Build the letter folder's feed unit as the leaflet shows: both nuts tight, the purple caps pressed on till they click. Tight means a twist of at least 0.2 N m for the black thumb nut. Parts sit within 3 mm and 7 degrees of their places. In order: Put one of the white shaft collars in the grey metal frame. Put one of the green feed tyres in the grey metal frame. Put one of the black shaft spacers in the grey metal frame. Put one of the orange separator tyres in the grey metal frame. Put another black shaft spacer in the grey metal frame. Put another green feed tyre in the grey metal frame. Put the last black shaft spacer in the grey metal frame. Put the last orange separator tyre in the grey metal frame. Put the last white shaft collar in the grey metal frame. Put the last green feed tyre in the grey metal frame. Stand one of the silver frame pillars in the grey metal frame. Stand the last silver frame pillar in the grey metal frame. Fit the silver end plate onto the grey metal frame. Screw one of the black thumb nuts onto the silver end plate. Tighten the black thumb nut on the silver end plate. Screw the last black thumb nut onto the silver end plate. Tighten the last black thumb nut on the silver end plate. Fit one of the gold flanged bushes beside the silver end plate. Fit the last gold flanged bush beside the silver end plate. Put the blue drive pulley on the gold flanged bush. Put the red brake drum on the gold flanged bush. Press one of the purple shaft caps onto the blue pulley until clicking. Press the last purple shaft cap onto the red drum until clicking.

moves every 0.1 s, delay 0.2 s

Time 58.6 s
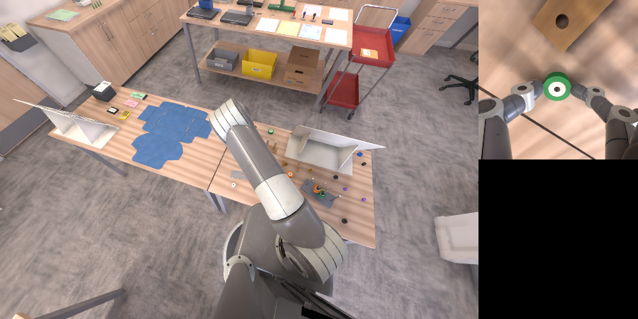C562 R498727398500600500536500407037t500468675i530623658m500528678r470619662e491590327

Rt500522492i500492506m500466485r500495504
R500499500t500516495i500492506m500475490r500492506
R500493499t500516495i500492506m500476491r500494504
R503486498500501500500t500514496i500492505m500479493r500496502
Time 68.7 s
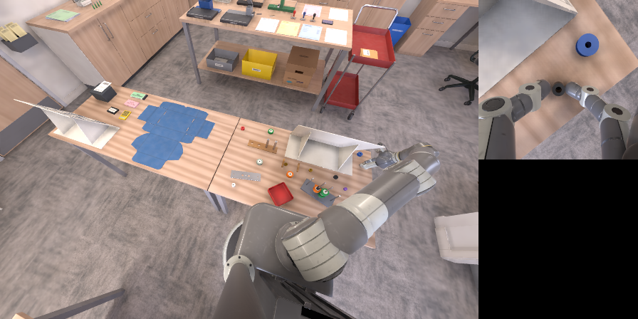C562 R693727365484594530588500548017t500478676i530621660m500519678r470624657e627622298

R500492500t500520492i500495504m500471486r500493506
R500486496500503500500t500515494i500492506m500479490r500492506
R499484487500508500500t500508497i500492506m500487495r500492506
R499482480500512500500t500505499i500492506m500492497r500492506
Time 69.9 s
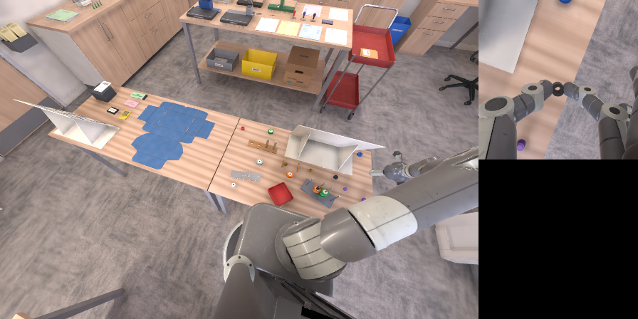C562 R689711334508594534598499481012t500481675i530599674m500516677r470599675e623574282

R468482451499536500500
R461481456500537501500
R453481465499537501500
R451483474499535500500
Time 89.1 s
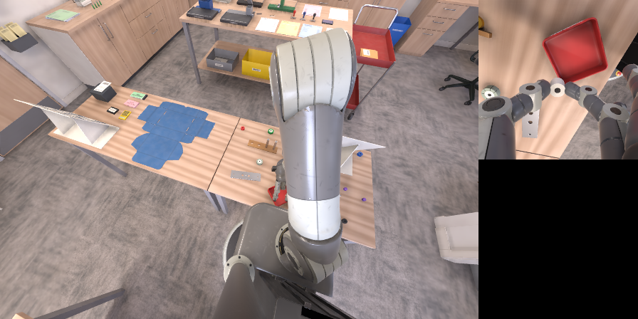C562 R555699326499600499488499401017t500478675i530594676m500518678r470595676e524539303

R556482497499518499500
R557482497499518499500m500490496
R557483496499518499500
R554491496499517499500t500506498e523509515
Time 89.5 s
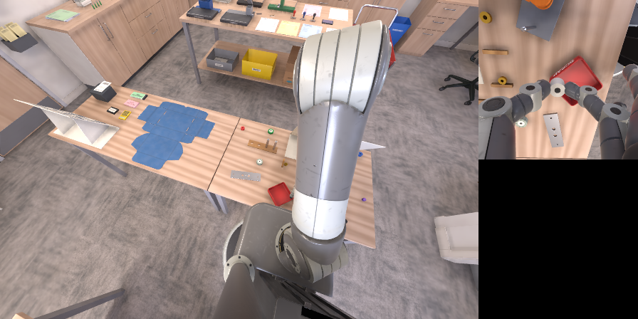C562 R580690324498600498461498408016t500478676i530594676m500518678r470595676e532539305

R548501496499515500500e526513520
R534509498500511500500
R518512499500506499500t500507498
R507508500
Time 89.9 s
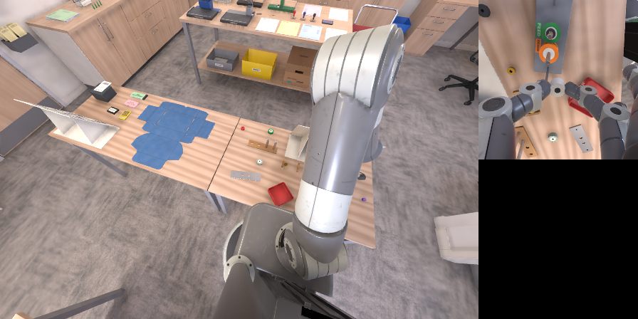C562 R603688322497600498439496421016t500478676i530594676m500518678r470595676e543544312

R501503500
hold
hold
R500500500
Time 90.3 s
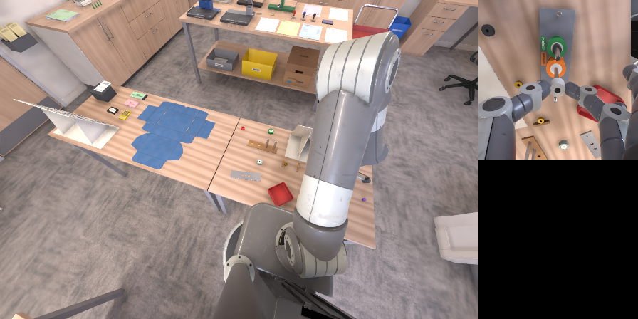C562 R605691322498600497437497422016t500478676i530594676m500518678r470595676e544546314

R500501500
R500503501
R500505501
R500505500
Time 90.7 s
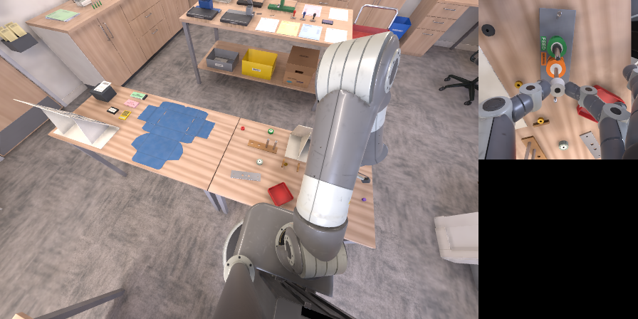C562 R605691322498600498437497422016t500478676i530594676m500518678r470595676e545546315

R500505500
R500505500
R500503500
hold
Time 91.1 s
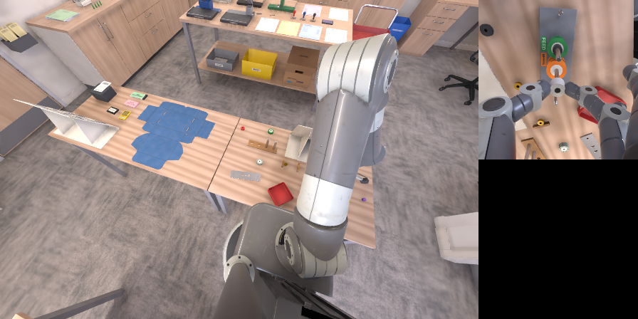C562 R605694322498600497437497422016t500478676i530594676m500518678r470595676e546547316

hold
R500506500
R500513500
R500520500
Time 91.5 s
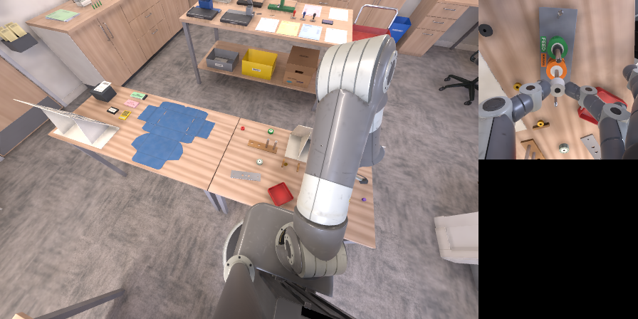C562 R606694323498600498437497422016t500478676i530594676m500518678r470595676e546548317

R500523500
R500519500
R500513500t500505499m500493498
R500507500t500502499m500498499
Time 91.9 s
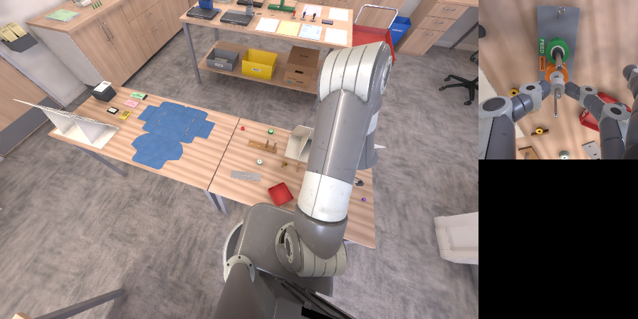C562 R605704322498600497437496422016t500478676i530594676m500518678r470595676e551554322

R500504500t500499500m500501500
Rt500498500m500502500
Rt500496500m500503500
Rt500495500m500504500
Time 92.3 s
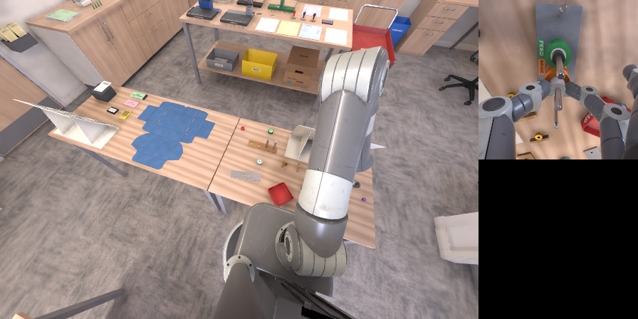C562 R606706322498600497437497422019t500477676i530594676m500520678r470595676e552555323

Ri500514493m500505500r500514492
Rt500498500i500517491r500517491
R500498500i500517490r500517490
R500489500i500516489r500515490
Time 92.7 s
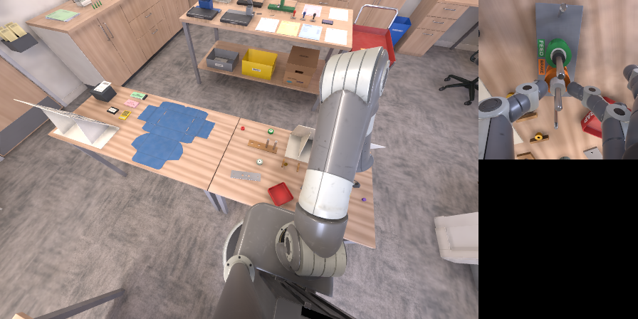C562 R606706322498600498437497422028t500473676i530602673m500524678r470602673e552555323

R499477500t500496500i500513490m500504500r500513490
R498461503500498500500t500488500i500510492m500512500
R495451511500493500500r500505496
R486456527500482500500
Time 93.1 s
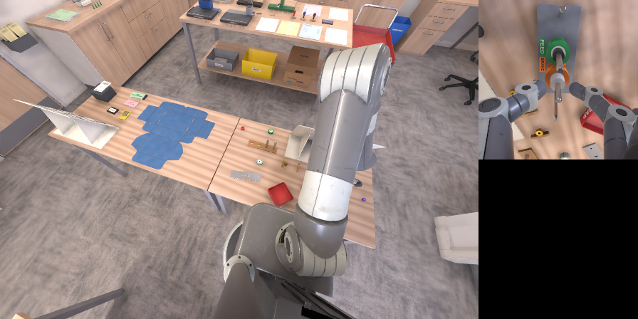C562 R605696323498600498438497421038t500469676i530622659m500530678r470622659e546548317

R478466543500472500500r500501499
R476472551499467500500
R475472553499466500500
R474472552500466500500
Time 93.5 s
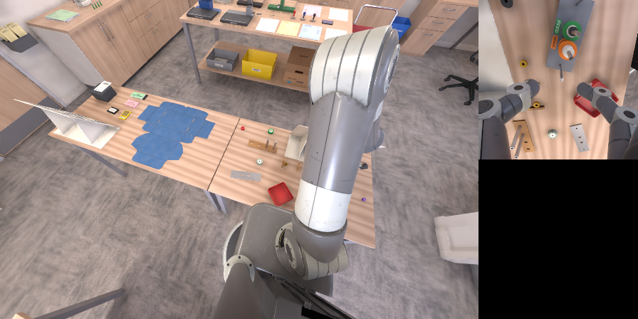C562 R598681337499600498465498406053t500461676i530624657m500537678r470624657e536541308

R474472552501466501500
R475472551501466501500
R476473551500467500500
R474478553500466500500
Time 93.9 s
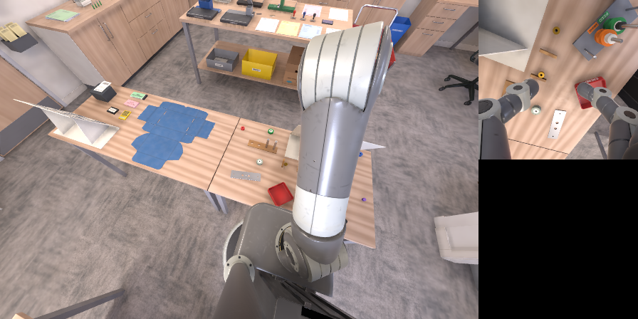C562 R587668359500600498517498402054t500461676i530624657m500537678r470624657e532539305

R473485554501465501500
R473492555501464501500
R473498556501464501500
R474509554501465501500
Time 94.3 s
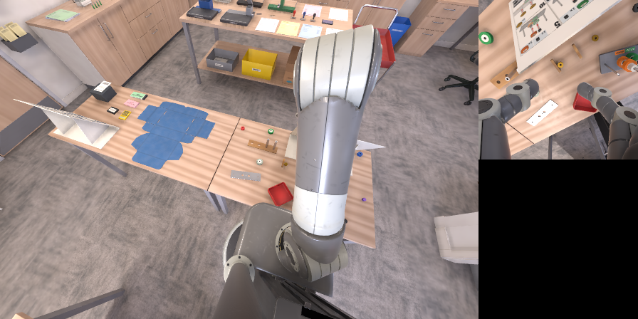C562 R576659383501600498565498424054t500461676i530624657m500537678r470624657e531543311

R475522551501467501500
R479537543501472501500
R484548535501478501500
R486554530502481501500
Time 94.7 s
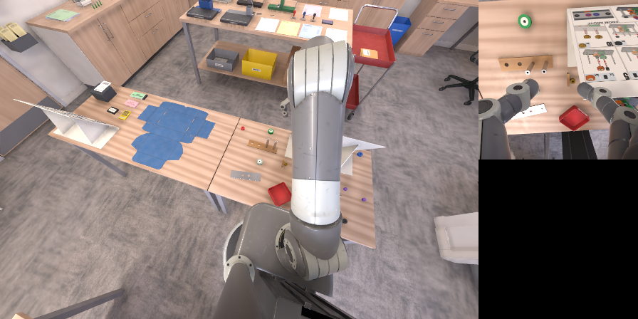C562 R563668408501600498596498472054t500461676i530624657m500537678r470624657e533557325

R486556528502482501500
R487556528502482501500
R487555528501482500500
R488552526501483500500
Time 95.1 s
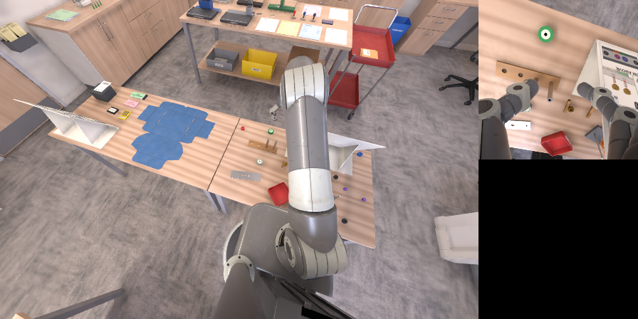C562 R557689420501600498600499498054t500461676i530624657m500537678r470624657e535576338

R489547522502485501500
R495536513502492501500
R499525504502498500500
R500513500
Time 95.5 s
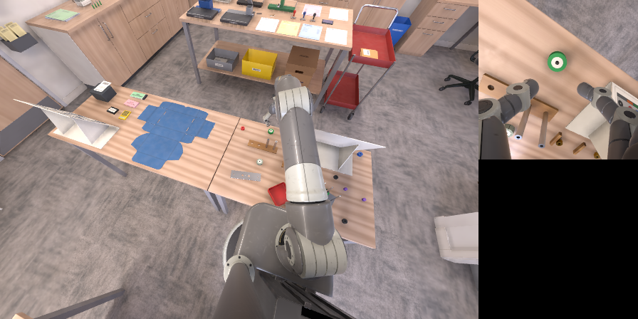C562 R552710430500600498597500523054t500461676i530624657m500537678r470624657e538597345

R500503500501500500500
hold
R501500500
hold
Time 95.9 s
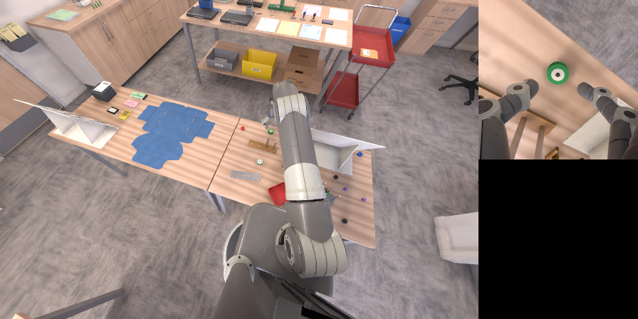C562 R552715431500600500597500524054t500461676i530624657m500537678r470624657e538599345

hold
R500513499
R499526499
R499528500
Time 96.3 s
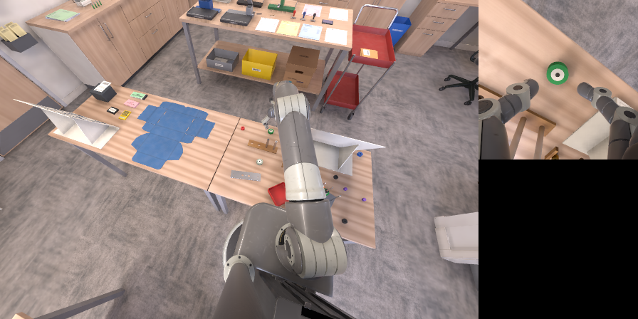C562 R552719431500600500597500524054t500461676i530624657m500537678r470624657e538600346

R500520501t500504500m500496500
R501512500t500505500m500495500
R501508499t500505500m500495500
Rt500505500m500495500
